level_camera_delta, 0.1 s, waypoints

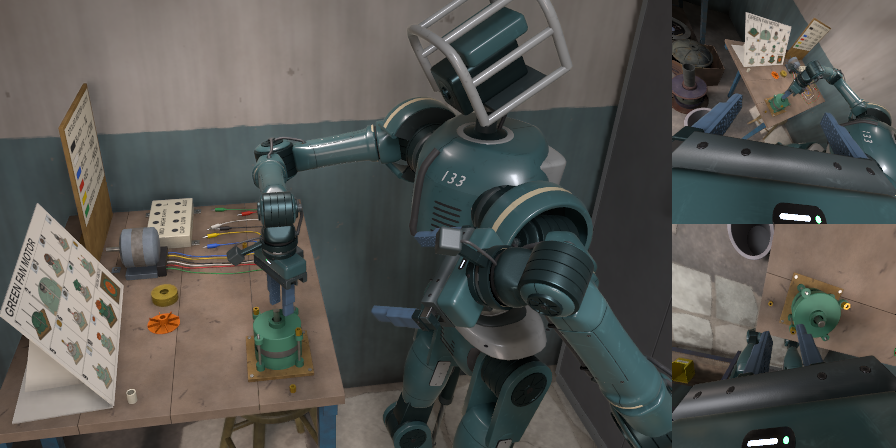R -104 772 1002, -1 100 0, -62 0 78, 35. L 88 468 665, -64 43 63, 49 -40 77, 110. Base. Camera 973, 0 51 86, 100 0 0

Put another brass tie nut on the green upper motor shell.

R510510490500482500500 L500499500 B500500500
